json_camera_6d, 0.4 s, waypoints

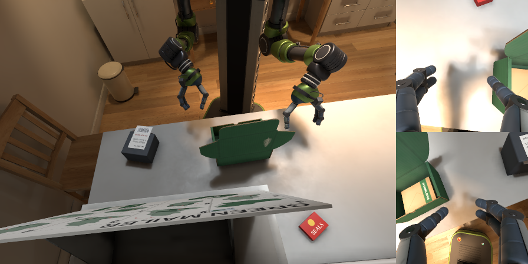R -17 -110 873, 10 92 39, -94 -5 35, 50, tips 0 -34 145, 12 33 146, -12 33 146. L 392 -35 784, 16 86 49, -98 17 2, 95, tips 0 56 145, 12 -55 146, -12 -56 146. Base. Camera 806, -12 -54 -83
{"right": {"position": [-0.017, -0.110, 0.873], "rotation": [-0.336, 0.400, -0.853, -0.937, -0.047, 0.347], "gripper": 0.050, "thumb": [0.000, -0.034, 0.145], "index": [0.012, 0.033, 0.146], "middle": [-0.012, 0.033, 0.146]}, "left": {"position": [0.392, -0.035, 0.784], "rotation": [0.065, 0.485, -0.872, -0.985, 0.172, 0.022], "gripper": 0.095, "thumb": [0.000, 0.056, 0.145], "index": [0.012, -0.055, 0.146], "middle": [-0.012, -0.056, 0.146]}, "base": [0.000, 0.000, 0.000]}

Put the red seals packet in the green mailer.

{"right": {"position": [-0.017, -0.110, 0.873], "rotation": [-0.335, 0.399, -0.853, -0.937, -0.047, 0.346], "gripper": 0.050, "thumb": [0.000, -0.034, 0.145], "index": [0.012, 0.033, 0.146], "middle": [-0.012, 0.033, 0.146]}, "left": {"position": [0.428, 0.029, 0.746], "rotation": [0.252, 0.430, -0.867, -0.923, 0.376, -0.082], "gripper": 0.095, "thumb": [0.000, 0.056, 0.145], "index": [0.012, -0.055, 0.146], "middle": [-0.012, -0.056, 0.146]}, "base": [0.000, 0.000, 0.000]}
